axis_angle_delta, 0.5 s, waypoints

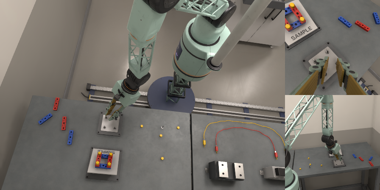R 526 508 86, 36 34 -87, 67 -74 -1, 26. Base. Camera 443 903 1226, -7 -43 -90, -99 -8 12

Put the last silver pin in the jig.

position: -19.2 1.1 0.1; rotation: -0.04 -0.02 -1.00 13.5
base: 0.0 0.0 0.0
